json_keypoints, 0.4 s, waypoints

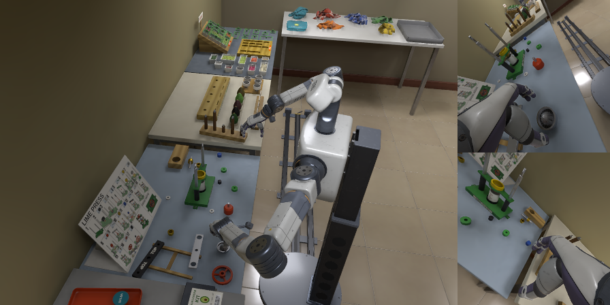R 420 -356 946, 2 -5 -100, 96 28 0, 81, tips 15 -1 124, 24 95 125, 6 95 125, -10 40 66, -21 39 59. L 361 272 827, 0 0 -100, -51 86 0, 82, tips 15 1 124, 24 -95 126, 6 -96 125, -10 -40 66, -22 -39 60. Base. Camera 26 1223 2088, 25 -75 -62, -94 -33 2
{"right": {"points": [418.0, -350.0, 1066.0, 371.7, -369.8, 945.9, 468.7, -341.4, 946.4], "thumb": [14.9, -1.3, 124.4], "index": [24.2, 94.9, 125.1], "middle": [6.4, 94.7, 125.4], "ring": [-9.8, 40.1, 65.7], "little": [-21.5, 38.7, 59.3]}, "left": {"points": [361.5, 273.0, 947.2, 335.3, 316.2, 827.0, 387.3, 228.7, 827.3], "thumb": [14.8, 1.5, 124.4], "index": [23.9, -95.0, 125.7], "middle": [5.9, -95.6, 125.5], "ring": [-9.8, -40.2, 65.8], "little": [-21.6, -38.9, 59.8]}, "base": [0.0, 0.0, 0.000]}

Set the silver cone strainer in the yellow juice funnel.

{"right": {"points": [419.0, -349.8, 1066.0, 371.7, -369.6, 946.4, 468.6, -341.3, 946.0], "thumb": [14.9, -1.6, 124.5], "index": [24.3, 95.7, 125.1], "middle": [6.4, 95.3, 125.3], "ring": [-9.8, 40.0, 65.9], "little": [-20.9, 38.6, 59.4]}, "left": {"points": [360.5, 272.9, 907.7, 337.3, 310.0, 787.6, 383.3, 234.5, 787.9], "thumb": [15.0, -6.1, 124.5], "index": [23.9, -88.0, 125.7], "middle": [5.9, -86.9, 125.5], "ring": [-9.9, -41.2, 65.3], "little": [-20.9, -39.5, 58.9]}, "base": [-0.1, 0.5, 0.001]}
